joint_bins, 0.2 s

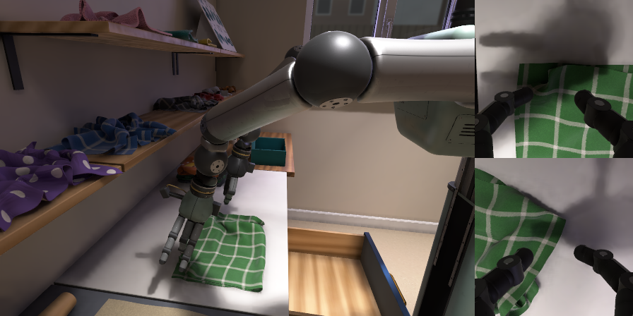R joints 97 9 -122 82 -53 -4 -122, 625 -32 849, 27 4 -96, 28 -96 3, 40, tips 0 -30 145, 23 103 129, 0 28 146, -23 103 129. L joints 93 29 -120 78 -53 -4 -130, 670 222 838, 27 1 -96, 0 -100 -1, 40, tips 0 30 145, 23 -102 129, 0 -28 147, -23 -103 129. Torso joints 746. Base. Camera 445 797 1268, 16 -93 -32, -98 -18 2

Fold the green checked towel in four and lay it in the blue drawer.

126 130 135 135 119 120 159 80 128 128 128 128 128 128 128 128 128 128 128 128 128 125 129 127 126 130 130 82 128 128 128 128 128 128 128 128 128 128 128 128 128 128 128 128
